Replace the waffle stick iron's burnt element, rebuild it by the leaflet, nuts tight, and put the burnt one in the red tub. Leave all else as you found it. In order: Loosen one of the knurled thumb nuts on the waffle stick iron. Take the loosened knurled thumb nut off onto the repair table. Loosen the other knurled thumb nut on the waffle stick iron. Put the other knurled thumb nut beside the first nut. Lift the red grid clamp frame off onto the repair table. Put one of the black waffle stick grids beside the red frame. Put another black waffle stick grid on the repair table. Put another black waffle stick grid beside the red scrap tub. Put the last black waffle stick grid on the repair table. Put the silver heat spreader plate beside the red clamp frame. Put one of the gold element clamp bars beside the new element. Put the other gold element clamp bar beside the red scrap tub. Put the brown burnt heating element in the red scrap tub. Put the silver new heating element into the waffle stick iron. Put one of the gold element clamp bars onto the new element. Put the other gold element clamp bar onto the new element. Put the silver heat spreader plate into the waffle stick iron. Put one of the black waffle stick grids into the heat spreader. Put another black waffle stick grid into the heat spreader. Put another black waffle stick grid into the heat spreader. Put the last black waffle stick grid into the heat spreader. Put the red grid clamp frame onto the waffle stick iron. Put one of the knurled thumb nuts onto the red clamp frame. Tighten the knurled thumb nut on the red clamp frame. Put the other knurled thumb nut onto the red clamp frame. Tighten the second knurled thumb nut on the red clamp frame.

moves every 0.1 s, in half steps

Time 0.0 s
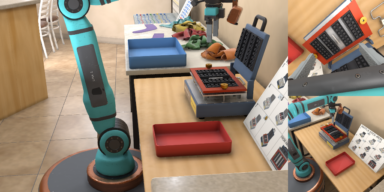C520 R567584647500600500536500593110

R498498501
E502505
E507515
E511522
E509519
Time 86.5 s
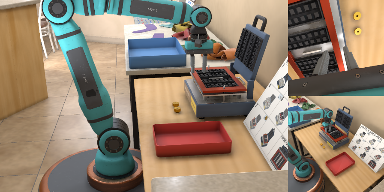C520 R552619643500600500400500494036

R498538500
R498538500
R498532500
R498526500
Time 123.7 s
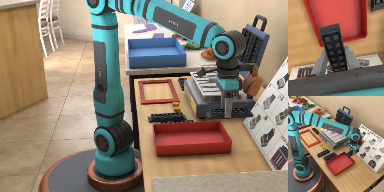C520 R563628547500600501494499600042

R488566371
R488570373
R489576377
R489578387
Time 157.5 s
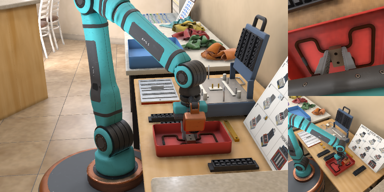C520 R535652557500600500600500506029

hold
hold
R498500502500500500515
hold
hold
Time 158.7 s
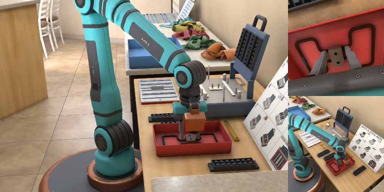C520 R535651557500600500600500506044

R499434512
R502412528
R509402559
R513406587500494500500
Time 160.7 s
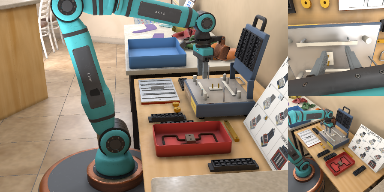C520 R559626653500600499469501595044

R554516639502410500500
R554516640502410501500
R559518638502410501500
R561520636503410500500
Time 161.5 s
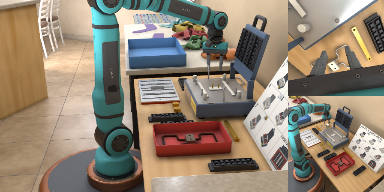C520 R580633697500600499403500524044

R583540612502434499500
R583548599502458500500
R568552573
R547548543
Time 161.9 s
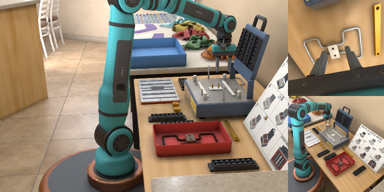C520 R593641712500600500400500500044

R524532520
R510516508
R502504502
hold
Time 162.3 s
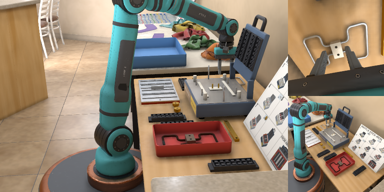C520 R595644714500600500400500500044

hold
hold
R498512500500496500500
R498526500500494500500
R498538500
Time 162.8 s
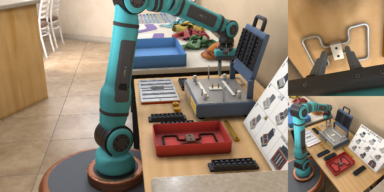C520 R595646714500600500400500498044

R496538500
R496532500
R498524500
R498516500
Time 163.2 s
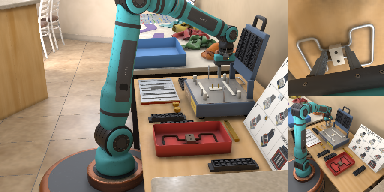C520 R595652714500600500400500497044

hold
hold
R498498498500500500460
R498496498500500500460
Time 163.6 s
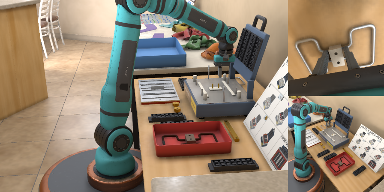C520 R595653714500600500400500497030

R498496498500500500462
hold
R498496500
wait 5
R498494498
hold
hold
R496476500500506498500
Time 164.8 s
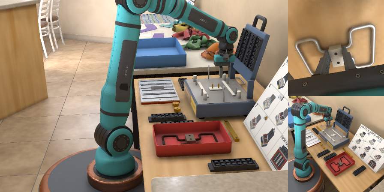C520 R595653714500600500400500497029

R492452498500514498500
R482418496500526500500
R470392492500536500500
R453380486500544500500
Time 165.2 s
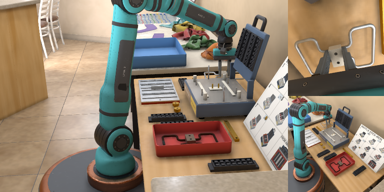C520 R593643714500600500400500509029

R436380478500548500500
R420390466500550500500
R412400457500550500500
R408412445500550500500
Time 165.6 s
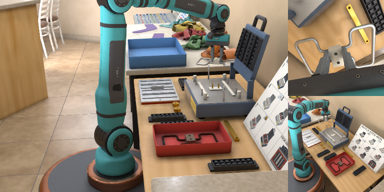C520 R581625709500600500407500537029

R405422434500550500500
R408434420500550500500
R416442405500550500500
R429452391500550500500
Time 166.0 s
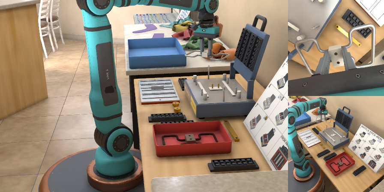C520 R566613697501600500421500562029

R443460382500550500500
R461472373499550501500
R478482366499550501500
R498496364499550502500
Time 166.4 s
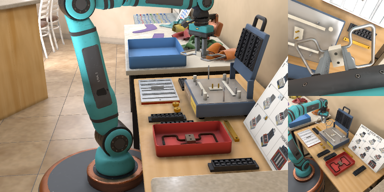C520 R559608677500600501442499582029

R513510364498550499500
R527526369498548499500
R536542377498548499500
R540564395498548499500
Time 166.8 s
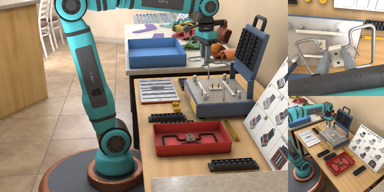C520 R562611655500600501468499595029

R537578416498546499500
R528578443498538499500
R516564469498528500500
R508540487
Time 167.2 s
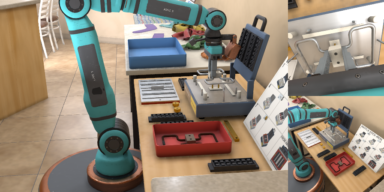C520 R567624644500600501491499600029

R502518496
hold
hold
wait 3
R500500500
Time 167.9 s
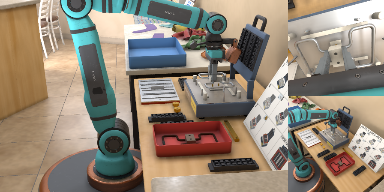C520 R568626643500600500493500600029

hold
hold
hold
hold
R496504502500502498500
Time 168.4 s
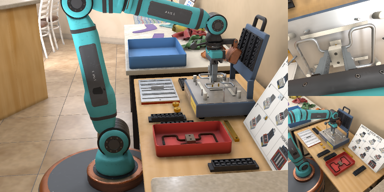C520 R568627643500600500493500600029

R496512502
R496518502
R498520500
R500520500500500500500
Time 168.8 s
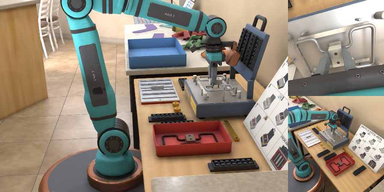C520 R568630644500600500494500600029

R498522500
R498522500
R498520500
hold
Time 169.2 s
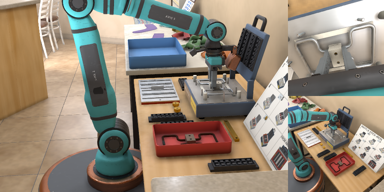C520 R568634644500600500494500600029

hold
hold
R498500500500500500515
hold
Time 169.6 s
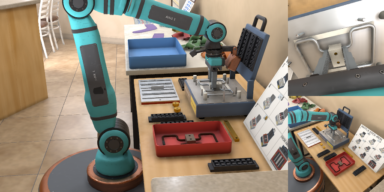C520 R568634644500600500494500600043

hold
hold
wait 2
R498484500
R498466502
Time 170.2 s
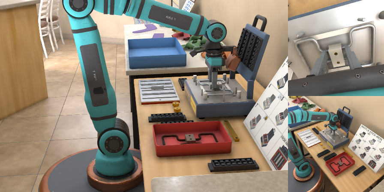C520 R568634644500600500494500600044

R496438508
R491420521500496500484
R479420553500474500500
R468432586500448500500
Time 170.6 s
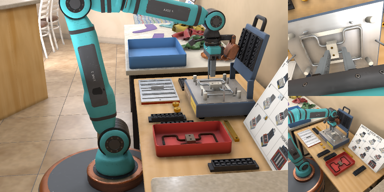C520 R566622649500600500487500599028

R459462615500424500500
R457488628500410500500
R461514632500404500500
R465532633502402501500
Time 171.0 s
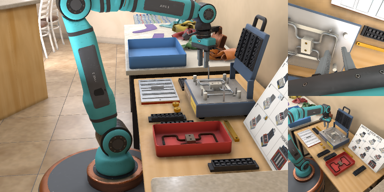C520 R560620669501600499441501581028

R469544632502402501500
R476552631502402501500
R482560629501404501500
R491568624501404502500
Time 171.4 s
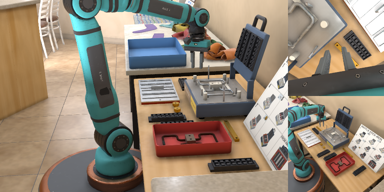C520 R556628690500600499407501538028

R503580612503410501500
R515588596503420501500
R516582566502446500500
R513568537
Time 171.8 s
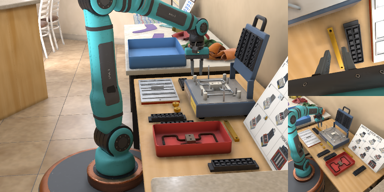C520 R558642705500600499400500497028

R506542514502490500500
hold
R500506500
hold
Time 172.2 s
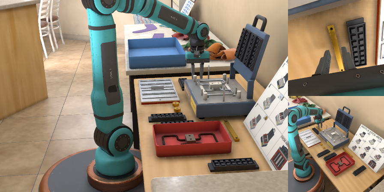C520 R559646706500600500400500494028

hold
hold
R498512500
R498526500
R498538500
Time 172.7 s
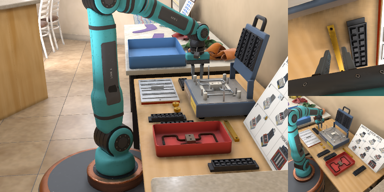C520 R559648707500600500400500494028

R498538498
R498532498
R498524498
R498516500
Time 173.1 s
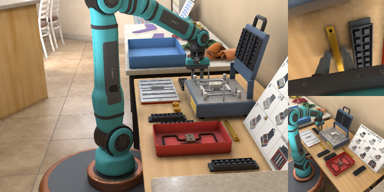C520 R559654706500600500400500495028

hold
hold
R498498498500500500472
hold
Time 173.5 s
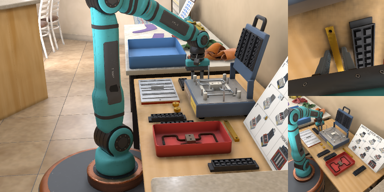C520 R559655707500600500400500495024

hold
hold
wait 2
R498476498500510500500
R498454496500522500500
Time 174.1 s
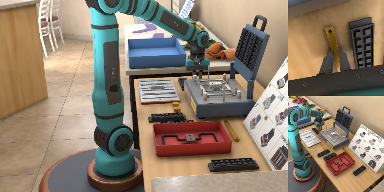C520 R559654706500600500400500497015

R499418486500542498500
R500392474500560498500
R504374460500574498500
R505372447500580500500
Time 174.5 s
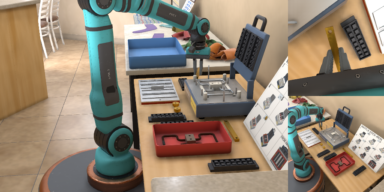C520 R560637702500600500405500531015

R507378430500580500500
R507388418500580500500
R508406401500580500500
R511426388500582500500
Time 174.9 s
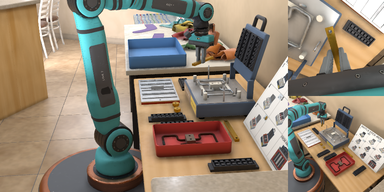C520 R561620688500600501429500570015

R514458376500582500500
R515490373499582499500
R513528377498580499500
R511556392498576499500
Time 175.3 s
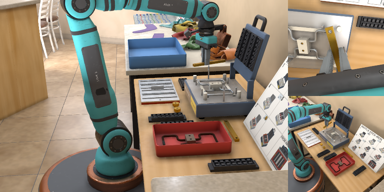C520 R564619668500600501468499595015

R508564421498562499500
R505556452498546499500
R502536476498526500500
hold
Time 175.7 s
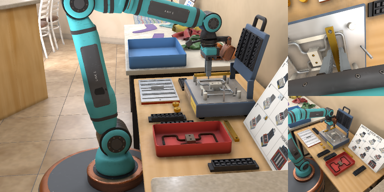C520 R565628660500600500493500600015

hold
hold
hold
R498506500
R498514500
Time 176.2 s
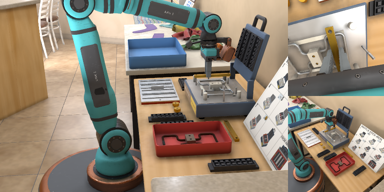C520 R565629660500600500494500600015

R498520500
R500522500
R498522500
R498520500
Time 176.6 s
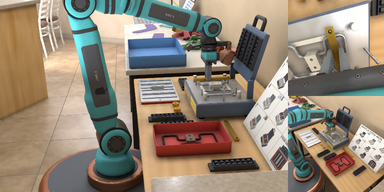C520 R565633660500600500494500600015

R498512500
hold
hold
R498500498500500500513
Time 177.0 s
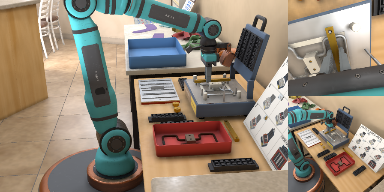C520 R565634660500600500494500600017

hold
hold
R498498500
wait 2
R498484500
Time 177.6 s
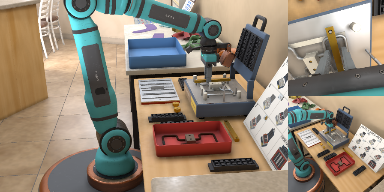C520 R565635660500600500494500600028

R498466500500498500500
R498440496500488500500
R501420488500476498500
R503408468500464500500
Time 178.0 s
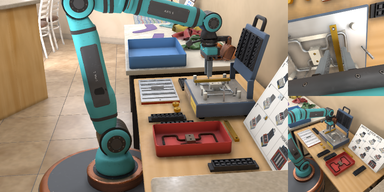C520 R565625659500600500486500599028

R504406446500456500500
R506420420500454500500
R509438401500452500500
R510460388498452499500
